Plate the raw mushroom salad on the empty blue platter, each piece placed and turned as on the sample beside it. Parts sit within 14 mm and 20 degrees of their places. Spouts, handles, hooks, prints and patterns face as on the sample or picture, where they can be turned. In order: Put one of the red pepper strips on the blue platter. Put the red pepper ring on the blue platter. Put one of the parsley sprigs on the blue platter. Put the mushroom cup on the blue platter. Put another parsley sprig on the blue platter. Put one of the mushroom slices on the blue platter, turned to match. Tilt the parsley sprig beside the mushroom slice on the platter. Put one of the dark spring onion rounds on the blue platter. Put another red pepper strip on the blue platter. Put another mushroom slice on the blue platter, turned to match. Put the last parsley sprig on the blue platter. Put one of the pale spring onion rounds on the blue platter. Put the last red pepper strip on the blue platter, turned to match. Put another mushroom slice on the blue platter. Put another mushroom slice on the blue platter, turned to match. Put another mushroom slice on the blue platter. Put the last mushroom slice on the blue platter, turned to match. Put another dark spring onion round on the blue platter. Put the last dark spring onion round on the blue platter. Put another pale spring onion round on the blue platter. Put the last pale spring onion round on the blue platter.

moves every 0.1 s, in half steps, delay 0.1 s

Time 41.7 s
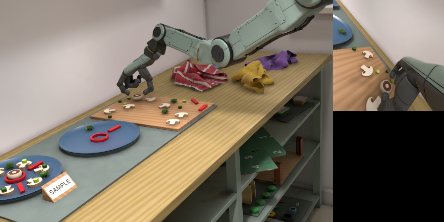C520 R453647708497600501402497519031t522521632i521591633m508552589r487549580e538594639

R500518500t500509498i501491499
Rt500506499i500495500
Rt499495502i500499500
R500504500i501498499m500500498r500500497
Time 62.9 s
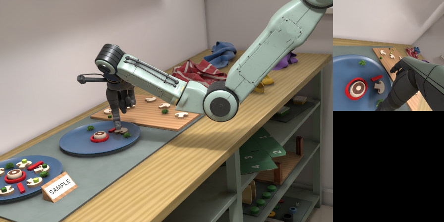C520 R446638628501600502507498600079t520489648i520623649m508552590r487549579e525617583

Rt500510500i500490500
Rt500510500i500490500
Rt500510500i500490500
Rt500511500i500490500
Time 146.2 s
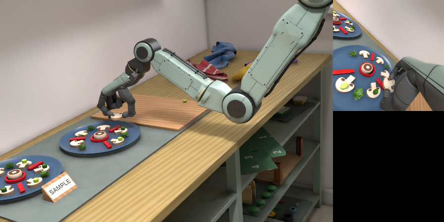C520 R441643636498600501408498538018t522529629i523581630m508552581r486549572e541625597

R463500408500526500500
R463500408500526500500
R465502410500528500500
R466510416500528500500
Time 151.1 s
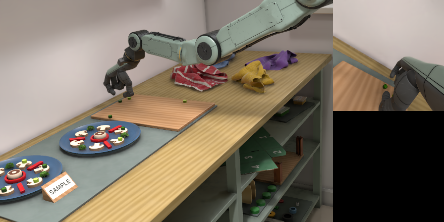C520 R436646708498600501424498565029t522523629i522590631m507552590r487548579e526589633

hold
R500502500
R498502500
hold
hold
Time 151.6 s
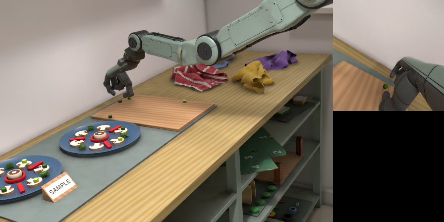C520 R436647708498600501424498565029t522523629i522590631m507552590r487548579e526589633

hold
R500508500t500503500i500496500
R500516500t501505500i501495500
R500518500i501495500
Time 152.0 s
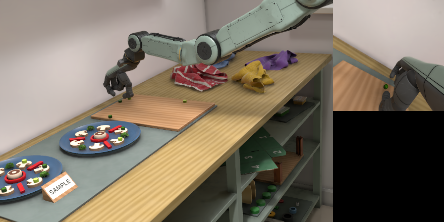C520 R436648708498600501424498565027t522524629i522588631m507552590r487548579e526589633

R500516500i500495500
R500516500t500503500i500495500
R500516498t500503500i501495500
R500512500502500500500t500503500i501495500
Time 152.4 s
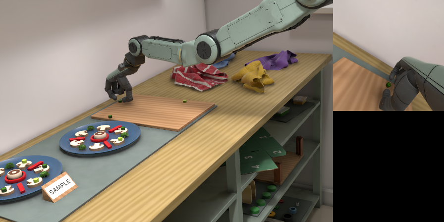C520 R436652708498600501424498565019t522529629i523582631m507552590r487548579e526588633

R500508500t500503500i501495500
Rt499503500i500495500
Rt500503500i500495500
Rt500504500i500495500
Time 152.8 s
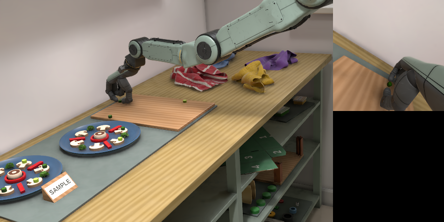C520 R436653708498600502424497565012t522533629i524575631m507552590r487548579e526589633

Rt500504500i501495500
Rt500504500i501495500
Rt500504500i501496500
Ri500497500
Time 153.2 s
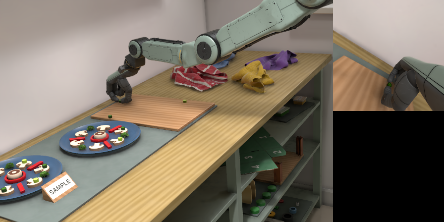C520 R436653708498600502424497565004t522537629i525569631m507552590r487548579e526589632

R500502500t500503500
Rt500500499i500498499m500500499
Rt500501498i500497498m501500497r500500497
R500494500m501500496r500500496
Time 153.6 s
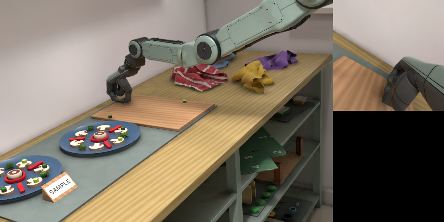C520 R436653708498600502424497565002t522539629i525568630m508552589r487548579e526589632

R500482498t500503499i500496499m500500496
R495466487i500497500m500500496r500500497
R491458473t500502500i500498500m500500497r500501497
R481464450m500501498
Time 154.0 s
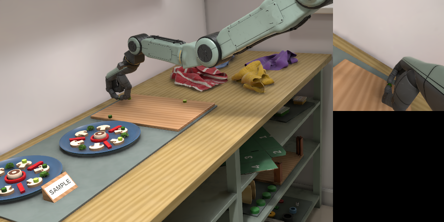C520 R435648706498600502424497565001t522539628i525567631m508552584r487549575e526591631

R473476429
R468488414
R467496410t501503499i501497498
R465500408
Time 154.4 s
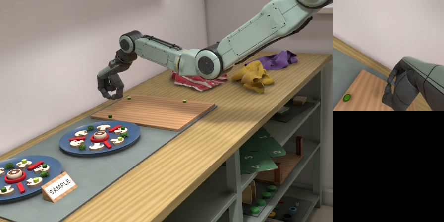C520 R429643690498600502424497565002t522539628i525567631m508553582r487549573e525598623

R465500408t501504499i501496498m500500499r500501499
R467500408t500504499i500496499
R467500408m500500498r500500499
R467500408t500503499r500500499
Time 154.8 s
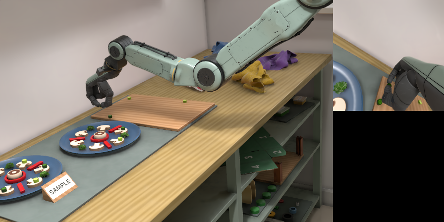C520 R422643670498600502424497565001t522539629i525566631m508553581r486550572e522604612

R465500408
R465500408
R467502408
R470506415
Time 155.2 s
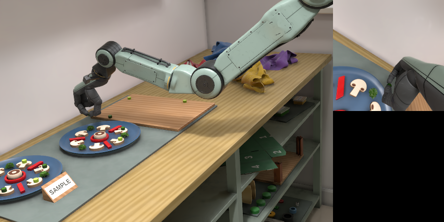C520 R414643650498600502424497565001t522539629i525566631m508553580r486550571e519606602

R473514425
R479524446
R487532465t500502499i501497498
R494530483m500500501r500500501
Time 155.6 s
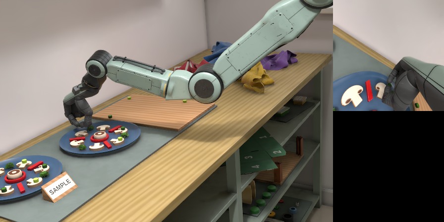C520 R409647635498600502424497565001t522539629i525566631m508553580r486550571e517606594

R498522496t500503499
Rm500500502
hold
hold
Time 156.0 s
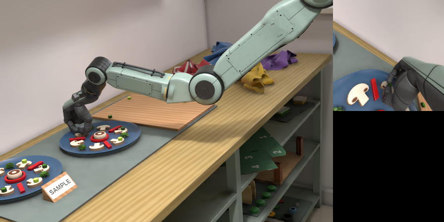C520 R408651634498600502424497565001t522539629i525566631m508553582r486550572e517607593

hold
R500502500t500502500i500498499
Rt500501500i500499500
R500502500t500499500i500501500
hold
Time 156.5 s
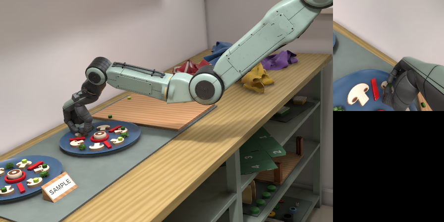C520 R408651634498600502424497565002t522539629i525566631m508553582r486550572e517607593

R500500500t500499500i500501500
R500496500t500499500i500501500
R500488500t500497500i499504500
R504478502t500494500i499509500m500500502r500499502
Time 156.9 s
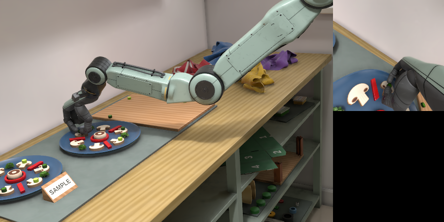C520 R408651634498600502424497565004t522537629i525568631m508553582r486550572e517607593

R512466517t500492501i498511500m500499505r500499505
R523462534t500496500m500499505r500499505
R535472554t500500499m500500504r500499504
R546486567t500503499m500500503r500499503
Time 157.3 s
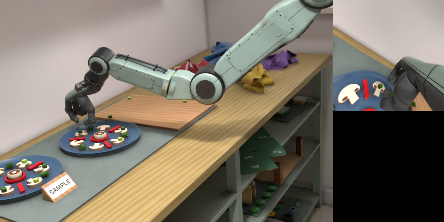C520 R412644639498600502424497565017t522530629i523579631m508552587r487549577e518607595

R549494573
R549498573i500500499r500500501
R551502573
R549508569
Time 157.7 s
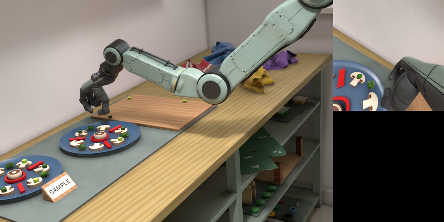C520 R423643655498600502424497565014t522532628i523580630m508552589r487548580e524610602

R540518560
R532530547
R519530528
R509524511
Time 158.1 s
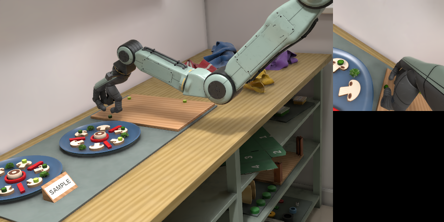C520 R431648667498600502424498565014t522532628i523580630m508552589r487548580e529613607

R502512502
hold
hold
hold
R498510496t500503500i500497500
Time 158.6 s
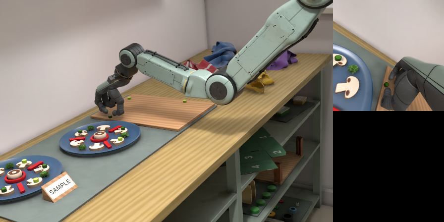C520 R431650667498600502424497565014t522532628i523580630m508552589r487548580e530614607

R495520493t501505500i501495500
R496518496
R498508498t500503500i500495500
Ri500496500
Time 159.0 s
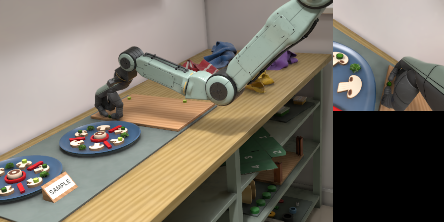C520 R431653667498600502424498565008t522537629i524575630m508552589r487548580e530614607

R500502500t500501500i501496500
Rt500502500i501495500
Rt500503500
Rt500504500
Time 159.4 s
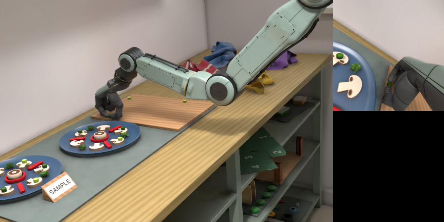C520 R431653667498600502424497565003t522539628i525570630m508552589r487548580e530614607

Rt500501499i500499499m500500499r500500499
Rt500501499i500498499m500500497r500500497
R500500500i500499499m500500496r500500496
R500492500t500502500i500498500m500500496r500500496
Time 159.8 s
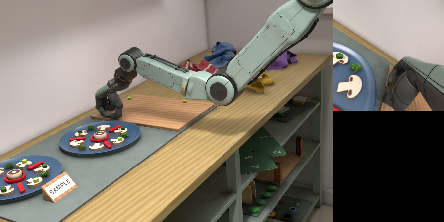C520 R431653667498600502424497565002t522540628i525569630m508552588r487548578e530614607

R500482498m500500497r500501497
R499468488m500500497r500501498
R499458472t501503499i501497499
R495464447
